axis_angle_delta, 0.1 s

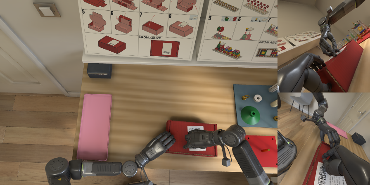R 474 -132 87, -16 1 -99, -5 100 2, 0, tips 18 65 114, 21 87 129, 4 44 122, -12 68 120, -28 74 109. L 473 -16 59, 62 -44 -65, -46 46 -76, 50, tips 15 -14 124, 21 -79 125, 4 -79 125, -13 -80 122, -27 -82 110. Base. Camera 309 81 1163, 32 8 -94, 23 -97 -1

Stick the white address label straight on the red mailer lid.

right position: 0.0 -0.2 0.7; rotation: 0.02 0.12 0.99 0.5; thumb: -0.1 -0.8 0.2; index: 0.0 0.1 -0.1; middle: 0.0 1.0 0.1; ring: 0.0 0.3 0.1; little: 0.0 0.0 0.0
left position: 0.0 0.0 -0.3; rotation: 0.37 0.92 0.13 0.6; gripper: 3.5; thumb: 0.2 -0.2 0.0; index: -0.1 0.3 0.0; middle: 0.0 0.3 -0.1; ring: 0.0 0.0 0.0; little: 0.0 0.0 0.0
base: 0.0 0.0 0.0
